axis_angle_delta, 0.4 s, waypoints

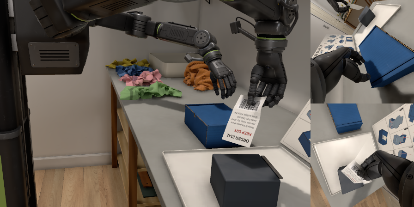R 476 -305 201, -51 -29 -81, 71 39 -59, 0, tips 13 34 104, 16 43 104, 4 41 105, -10 38 103, -23 54 92. L 573 70 117, 21 -2 -98, -8 100 -4, 36, tips 13 -15 104, 18 -64 106, 3 -64 105, -11 -64 102, -23 -66 92. Base. Camera 120 -913 390, 21 94 -28, 98 -21 3

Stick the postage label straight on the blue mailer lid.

right position: 1.2 5.0 -0.3; rotation: -0.04 0.06 1.00 29.9; thumb: 0.3 1.8 -0.8; index: 0.0 -0.9 -0.4; middle: 0.0 -0.5 -0.3; little: 0.0 0.0 0.0
left position: 0.1 0.0 0.0; gripper: 3.6; thumb: 0.0 0.0 0.0; index: 0.0 0.0 0.0; middle: 0.0 0.0 0.0; ring: 0.0 0.0 0.0; little: 0.0 -0.1 0.0
base: 0.0 0.0 0.0
